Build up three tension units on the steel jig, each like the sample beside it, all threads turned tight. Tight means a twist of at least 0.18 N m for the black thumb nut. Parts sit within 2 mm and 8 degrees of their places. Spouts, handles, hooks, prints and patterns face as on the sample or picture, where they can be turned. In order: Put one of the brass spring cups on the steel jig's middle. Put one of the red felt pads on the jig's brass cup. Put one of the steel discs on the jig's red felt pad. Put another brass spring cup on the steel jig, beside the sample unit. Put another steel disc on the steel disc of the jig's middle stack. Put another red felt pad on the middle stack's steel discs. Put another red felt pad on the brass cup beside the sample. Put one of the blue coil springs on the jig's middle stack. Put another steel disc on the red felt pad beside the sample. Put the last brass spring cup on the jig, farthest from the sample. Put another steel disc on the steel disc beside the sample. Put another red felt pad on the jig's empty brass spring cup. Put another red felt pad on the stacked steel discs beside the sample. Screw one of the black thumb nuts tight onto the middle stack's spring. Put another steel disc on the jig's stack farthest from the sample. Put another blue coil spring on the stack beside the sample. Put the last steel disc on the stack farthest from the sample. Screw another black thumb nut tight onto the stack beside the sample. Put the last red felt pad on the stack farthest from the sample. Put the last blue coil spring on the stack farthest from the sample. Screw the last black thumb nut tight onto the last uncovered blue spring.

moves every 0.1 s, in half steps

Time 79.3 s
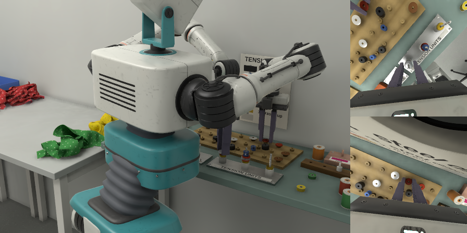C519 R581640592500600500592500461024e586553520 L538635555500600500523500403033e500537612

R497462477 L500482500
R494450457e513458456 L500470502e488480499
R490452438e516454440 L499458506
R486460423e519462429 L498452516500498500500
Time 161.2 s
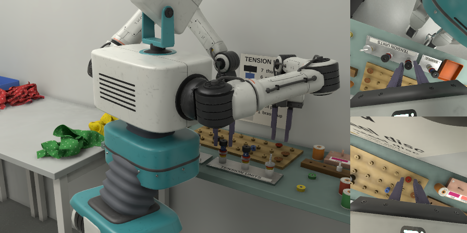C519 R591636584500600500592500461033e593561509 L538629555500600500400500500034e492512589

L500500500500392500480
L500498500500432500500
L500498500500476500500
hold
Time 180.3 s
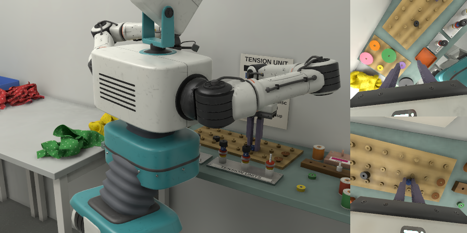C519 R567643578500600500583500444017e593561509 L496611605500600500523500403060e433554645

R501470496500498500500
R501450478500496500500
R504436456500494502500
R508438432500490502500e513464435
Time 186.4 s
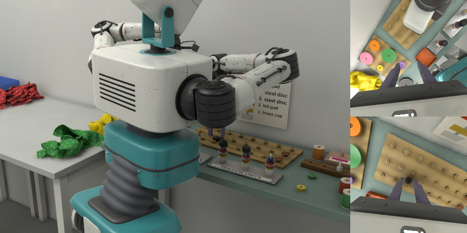C519 R537639599500600500592500462035e575560535 L496611605500600500523500403060e433554645

R500528500
R500520500
R500512500
hold
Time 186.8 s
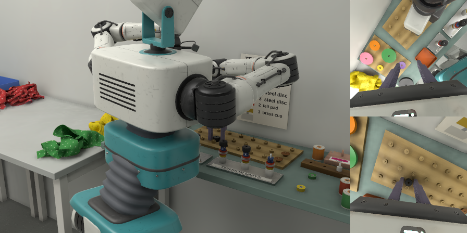C519 R538643599500600500592500462035e575563535 L496611605500600500523500403060e433554645

hold
R500500500500500500479
hold
hold
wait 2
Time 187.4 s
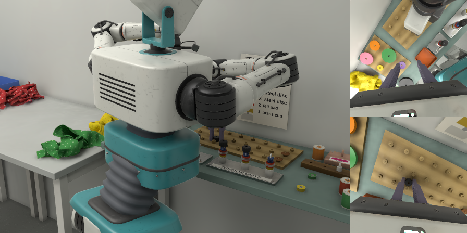C519 R538643599500600500592500462025e575563535 L496611605500600500523500403060e433554645

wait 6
R500498500
R500494500
R500482500
R503468495
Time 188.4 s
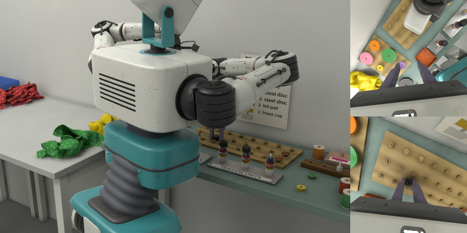C519 R538641599500600500592500462025e575562535 L496611605500600500523500403060e433554645

R512454474500494500500
R526444451500490500500e536460453
R537448431500486500500
R543458416498482501500
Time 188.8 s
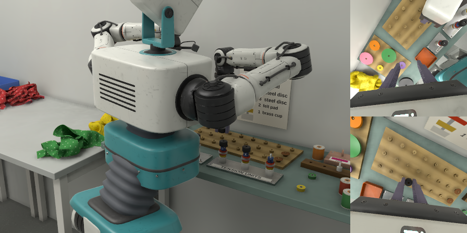C519 R543631590500600501595500468025e582554526 L496611605500600500523500403060e432554645

R547468408498482501500
R549474407498482500500
R550478405498482500500
R550482405498482500500e537494398
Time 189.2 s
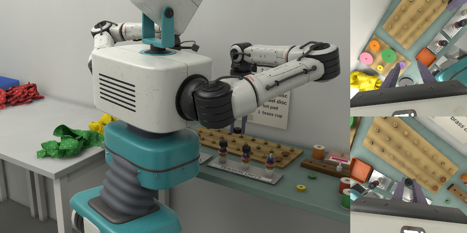C519 R553624569500600501598500482025e593552505 L496611605500600499523499403060e432554645

R550484405498482500500e530496394
R550488405498482501500e521502394
R550492405496482501500e513506394
R548494411496482499500
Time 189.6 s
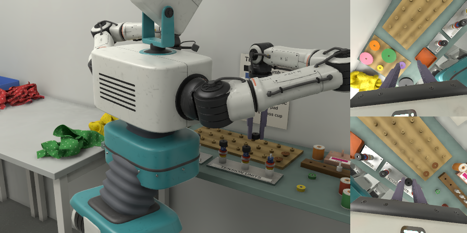C519 R564621549500600501600500495025e598552481 L496611605500600499523499403060e432554645

R538498427498486500500
R528500445498490500500
R519502465498494500500
R511502482
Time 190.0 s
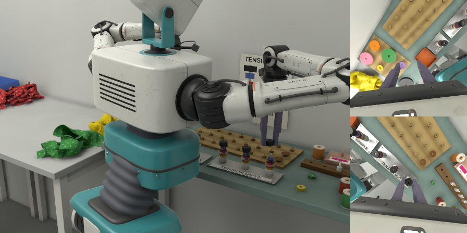C519 R571621536500600500600500504025e598555466 L496611605500600500523500403060e432554645

R504502493
R500502498500498500500
hold
hold
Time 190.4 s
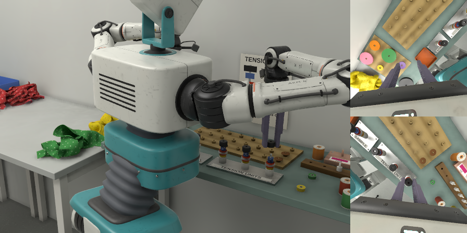C519 R571621535500600500600500505025e598556465 L496611605500600500523500403060e433554645

hold
R500506490
R502514482
R502518484
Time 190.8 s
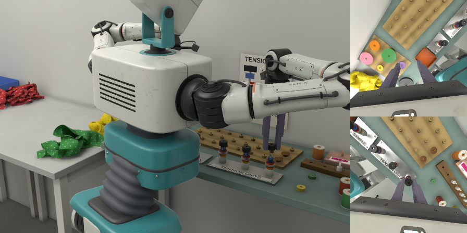C519 R571623533500600500600500505025e598557463 L496611605500600500523500403060e433554645

R500516492
R499514498
R500514500
R500514500
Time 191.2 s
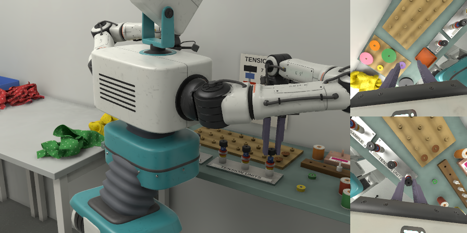C519 R571627532500600500600500505025e598558462 L496611605500600500523500403060e433554645

R500512500
R500508500
R500506500500508500500
R500502500500550500500e498490500
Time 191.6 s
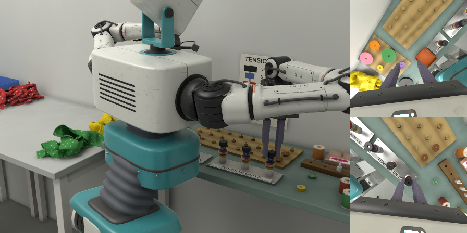C519 R571628532500600500600500498025e598559462 L496611605500600500523500403060e433554645

R500502500500594500500
R500502500500614500500
R500502500500618500500
R500502500500620500500e500494502
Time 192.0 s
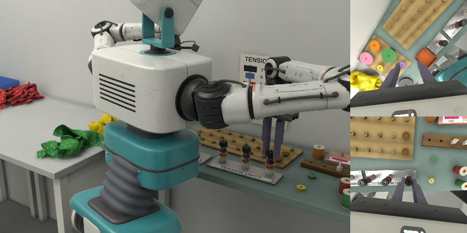C519 R571628532500600500564500423025e598558462 L496611605500600500523500403060e433554645

R500502500500618500500
R500502502500618500500e500492502
R500502502500618500500
R500502502502618500500e496488499
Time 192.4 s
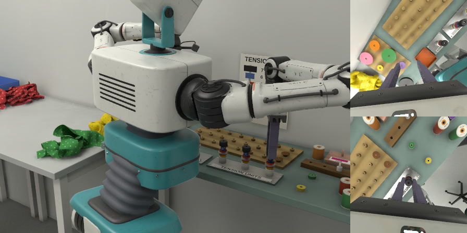C519 R571628532500600500480500402025e597556462 L496611605500600500523500403060e433554645

R500502502502618500500
R500502502500618500500
R500502502502618500500
R500502502502618500500e498492500
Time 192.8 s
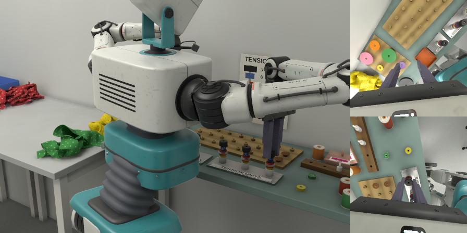C519 R571628532500600500411500454025e597555462 L496611605500600500523500403060e433554645

R500502502502618500500
R501502502502618500500
R501502502500618500500e498488501
R501502502500618500500
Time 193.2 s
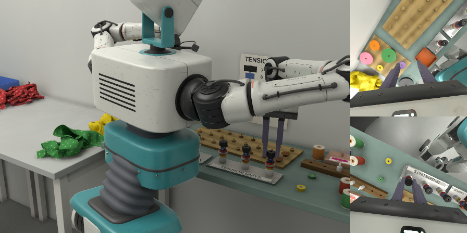C519 R571628532500600500408500540025e597552462 L496611605500600500523500403060e433554645

R501502502502618500500
R501502502502618500500
R501502502500618500500e498488501
R502502500500618500500
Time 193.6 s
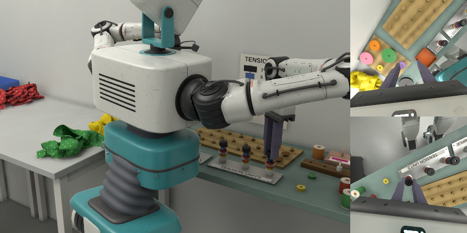C519 R571628532500600500474500597025e596551462 L496611605500600500523500403060e433554645

R502502500500618500500
R502500500500618500500e496486499
R502500500500620500500
R502500500500620500500
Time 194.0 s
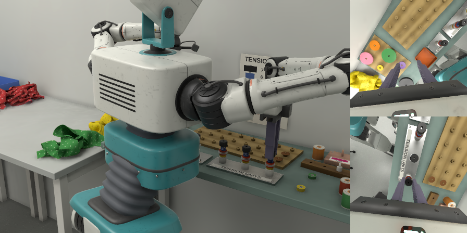C519 R571628532500600500559500580025e595548462 L496611605500600500523500403060e433554645

R502500500500610500510e496486499
R502500500500568500500
hold
hold
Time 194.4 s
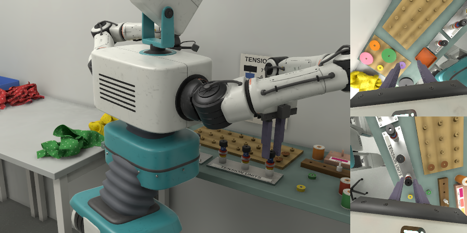C519 R572628532500600500587500550035e595547462 L496611605500600500523500403060e433554645

R500500500500500500500
hold
hold
hold
R500502500500450500500
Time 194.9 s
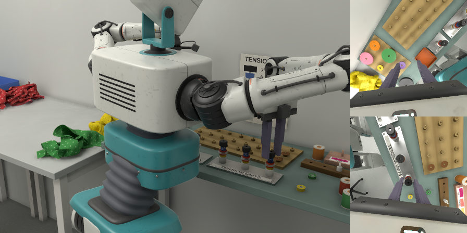C519 R571628532500600500584500554035e595547462 L496611605500600500523500403060e433554645

R500502500500400500500e502506499
R500500500500384500500
R500498500500384498500
R500500500500382498500e502508499
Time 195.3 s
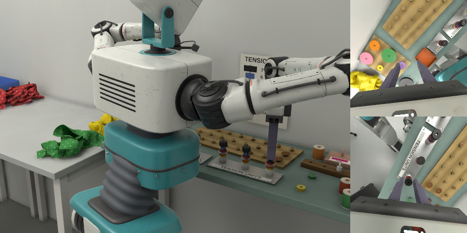C519 R571628532500600500513500599035e596549462 L496611605500600500523500403060e433554645

R500502500500382500500
R500500500500382500500
R500500500500382500500e502508499
R500500500500382500500
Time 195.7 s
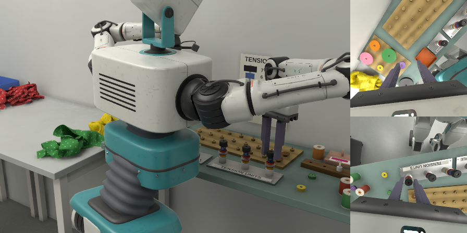C519 R571628532500600500431500572035e596551462 L496611605500600500523500403060e433554645

R500500500500382500500
R500500500500382500500e502510500
R500500500500382500500
R500500500500382500500e500502500
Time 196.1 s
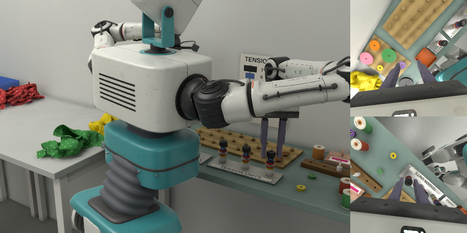C519 R571628532500600500400500491035e597553462 L496611605500600500523500403060e433554645

R500502500500382500500
R500500500500382500500
R500500500500384500500
R500500500500384500500e500502500
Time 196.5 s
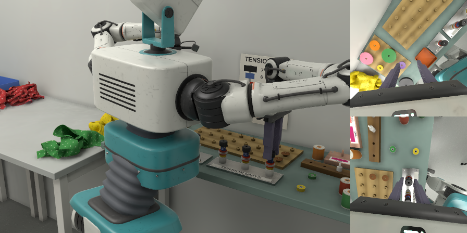C519 R571629532500600500444500417035e597555462 L496611605500600500523500403060e433554645

R500500500500382500500
R500500500500382500500
R500500500500382500500
R500500500500382500500e501506504
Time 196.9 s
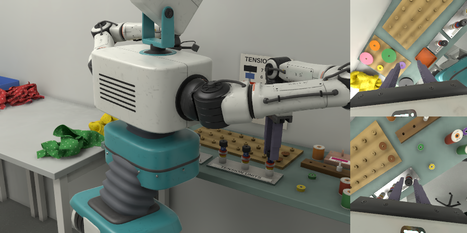C519 R571628532500600500530500405035e597556462 L496611605500600500523500403060e433554645

R500500500500382498500
R500500500500382498500
R500502500500390500479e500500502
R502500500500432500500
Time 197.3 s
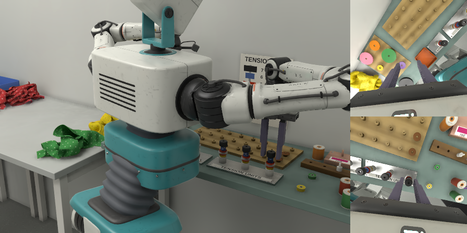C519 R571629532500600500590501457035e597557462 L496611605500600500523500403060e433554645

hold
R500500500500496500500
hold
hold
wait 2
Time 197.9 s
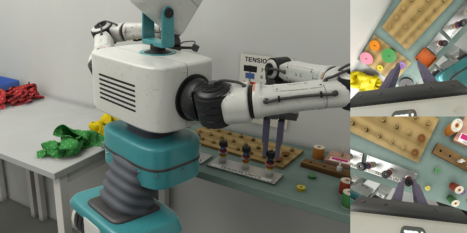C519 R571628532500600501592500461025e597557462 L496611605500600500523500403060e433554645

R500500500498550500500
R500500500498600500500
R500500500500616500500
R500500500500618500500e499490498
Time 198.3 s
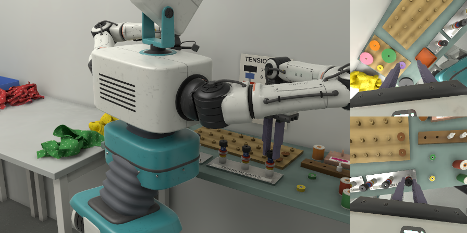C519 R571628532500600500555500417025e597557462 L496611605500600500523500403060e433554645

R500500500500618500500
R498500500500618500500
R498500501500618500500e500492502
R498500501500618500500
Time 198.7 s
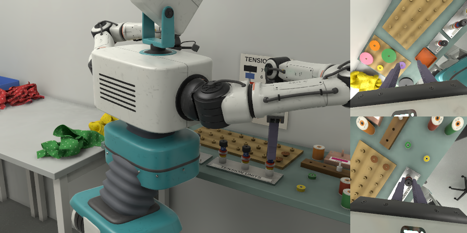C519 R572628532500600500469500405025e597555462 L496611605500600500523500403060e433554645

R500500502500618500500
R500500502502618500500e496488499
R500500502502618500500
R500500502502618500500
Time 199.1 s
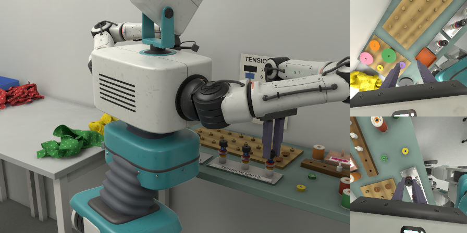C519 R571629532500600500407500464025e597553462 L496611605500600500523500403060e433554645

R500500502502618500500
R500500502502618500500e498492501
R501500502502618500500
R501500502502618500500e496488499
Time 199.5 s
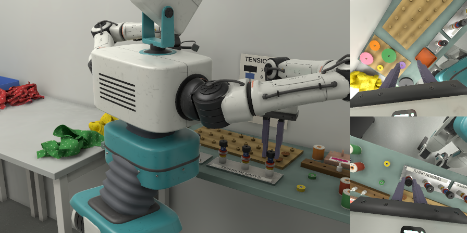C519 R571629532500600500414500550025e596552462 L496611605500600500523500403060e433554645

R501500502502618500500
R501500502502618500500
R501500502500618500500e498490500
R501500502500618500500
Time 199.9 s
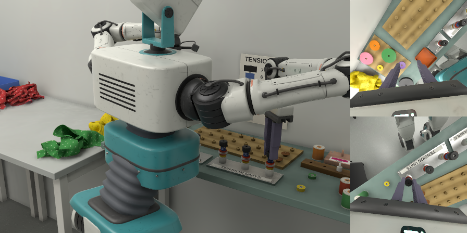C519 R571629532500600500485500599025e596550462 L496611605500600500523500403060e433554645

R502500500500618500500
R502500500500618500500e496488499
R502500500500618500500
R502500500500610500510e494480501
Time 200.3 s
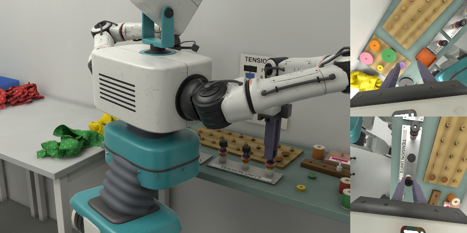C519 R571629532500600500568500574025e595547463 L496611605500600500523500403060e433554645

R502500500500570500500
hold
hold
hold
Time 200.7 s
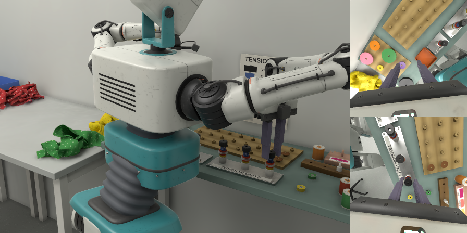C519 R571629533500600500587500550035e595545463 L496611605500600500523500403060e433554645

hold
R500502498500450500500
R500502500500402500500
R500500500500384498500e502508500
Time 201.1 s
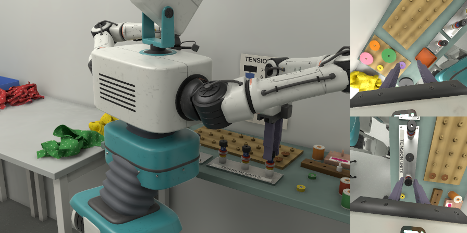C519 R571629532500600500555500584035e595547463 L496611605500600500523500403060e433554645

R500500500500382498500
R500500500500382500500
R500500500500382500500e502508499
R500500500500382500500
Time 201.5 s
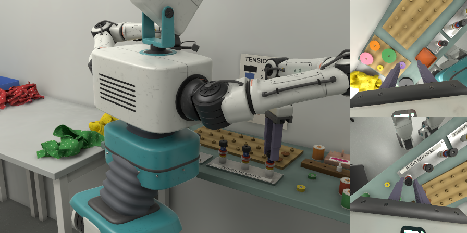C519 R571629532500600500469500595035e596549462 L496611605500600500523500403060e433554645

R500498500500382500500
R500500500500382500500e502508499
R500500500500382500500
R500500500500382500500
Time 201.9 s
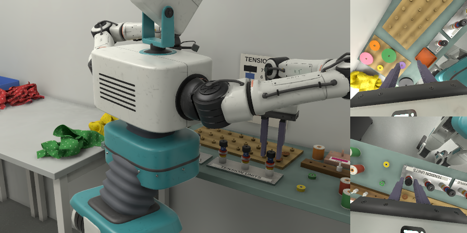C519 R571629532500600500406500535035e596551462 L496611605500600500523500403060e433554645

R500502500500382500500e502510499
R500500500500382500500
R500500500500382500500
R500500500500384500500e500504498
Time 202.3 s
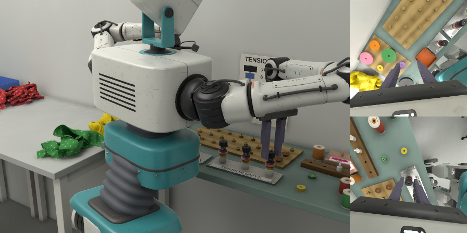C519 R571629532500600500414500449035e597553462 L496611605500600500523500403060e433554645

R500500500500384500500
R500500500500382500500
R500500500500382500500e502506500
R500500500500382500500
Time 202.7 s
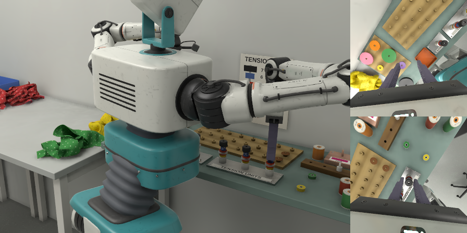C519 R571629532500600500486500401035e597555462 L496611605500600500523500403060e433554645

R500500500500382500500
R500500500500382500500e500504500
R500500500500390498480
R500500500500432498500
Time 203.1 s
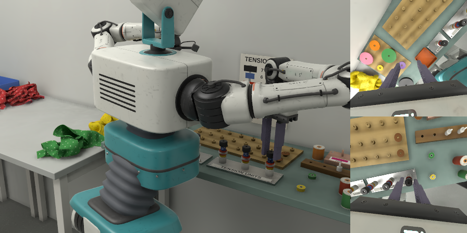C519 R571629532500600500563500422035e597556462 L496611605500600500523500403060e433554645

R500500500500476500500
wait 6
R501500502
hold
hold
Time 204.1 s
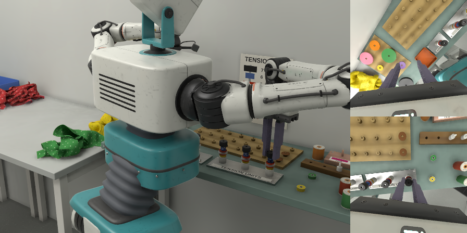C519 R571629532500600500566500425025e597556462 L496611605500600500523500403060e433554645

R501500502500550500500
R501500502500600500500e500492502
R501500502500618500500
R501500502500618500500
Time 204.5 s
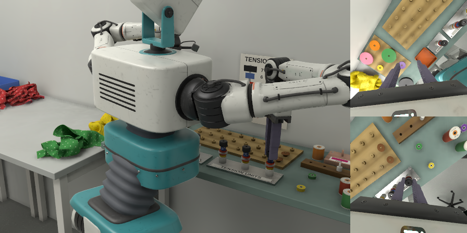C519 R571629532500600500503500400025e597555462 L496611605500600500523500403060e433554645

R501500502500618500500e498490501
R501500502500620500500
R501500502500620500500
R501500502502620500500e496488499
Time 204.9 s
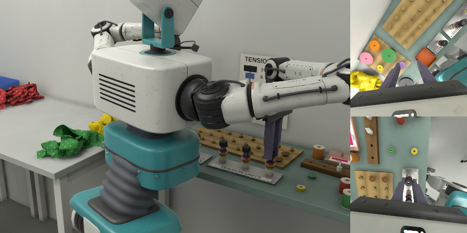C519 R571629532500600500424500435025e597554462 L496611605500600500523500403060e433554645

R501500504502620500500
R501500504500620500500
R501500504500618500500
R501500502500618500500e498488501
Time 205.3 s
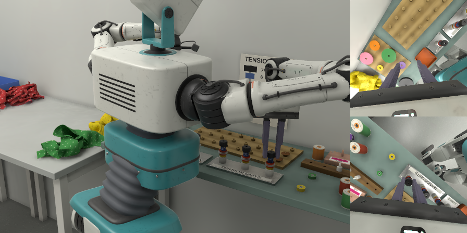C519 R571629532500600500402500518025e597552462 L496611605500600500523500403060e433554645

R501500502500620500500
R501500502500620500500
R501500502500620500500e496486501
R501500502500620500500
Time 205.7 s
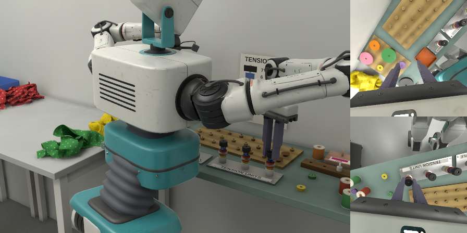C519 R571629532500600500453500588025e596550462 L496611605500600500523500403060e433554645

R501500502500620500500
R501500502500620500500
R501500502500618500500e497488503
R501500502500618500500
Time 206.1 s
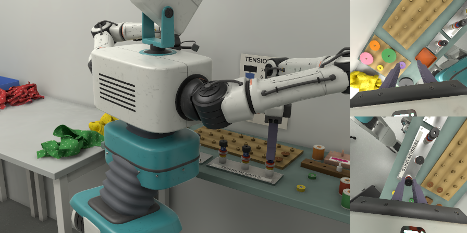C519 R571629532500600500539500592025e595548462 L496611605500600500523500403060e433554645

R501500502500620500500
R501500502500612500510e495486505
R501500502500570500500
R501500502500526500500
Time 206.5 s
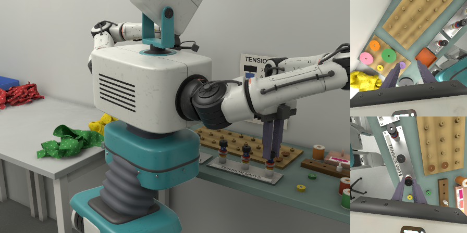C519 R571629532500600500586500550025e595546463 L496611605500600500523500403060e433554645

hold
hold
hold
hold
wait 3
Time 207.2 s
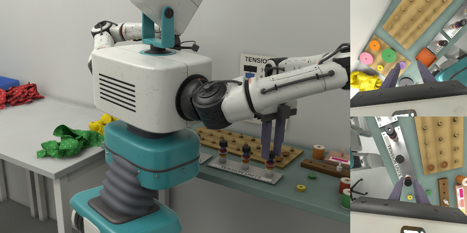C519 R571629533500600500587500550035e595545463 L496611605500600500523500403060e433554645

R499500498
hold
hold
hold
R500500500500450500500
